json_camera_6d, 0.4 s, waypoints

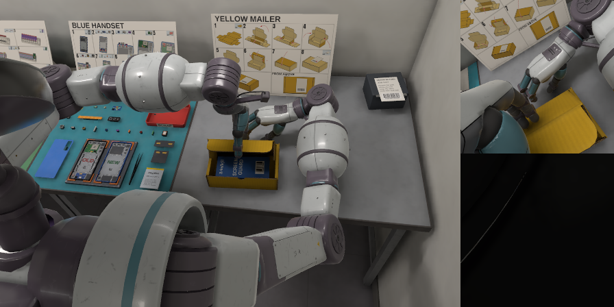R 85 -55 1226, -41 54 74, -91 -28 -31, 39, tips 21 28 153, 30 88 155, 6 88 154. L 27 -29 1033, 6 86 50, -11 50 -86, 79, tips 21 -13 153, 30 -112 155, 6 -112 154. Base. Camera 986, -10 -60 -79
{"right": {"position": [0.085, -0.055, 1.226], "rotation": [-0.038, 0.797, -0.603, -0.911, -0.276, -0.307], "gripper": 0.039, "thumb": [0.021, 0.028, 0.153], "index": [0.030, 0.088, 0.155], "middle": [0.006, 0.088, 0.154]}, "left": {"position": [0.027, -0.029, 1.033], "rotation": [0.992, 0.009, -0.126, -0.114, 0.503, -0.857], "gripper": 0.079, "thumb": [0.021, -0.013, 0.153], "index": [0.030, -0.112, 0.155], "middle": [0.006, -0.112, 0.154]}, "base": [0.000, 0.000, 0.000]}

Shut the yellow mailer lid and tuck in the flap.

{"right": {"position": [0.085, -0.055, 1.227], "rotation": [-0.038, 0.797, -0.603, -0.911, -0.276, -0.308], "gripper": 0.040, "thumb": [0.022, 0.029, 0.153], "index": [0.030, 0.088, 0.155], "middle": [0.006, 0.088, 0.154]}, "left": {"position": [0.027, -0.055, 1.022], "rotation": [0.988, 0.030, -0.149, -0.142, 0.534, -0.834], "gripper": 0.080, "thumb": [0.021, -0.011, 0.153], "index": [0.030, -0.111, 0.155], "middle": [0.006, -0.112, 0.155]}, "base": [0.000, 0.000, 0.000]}
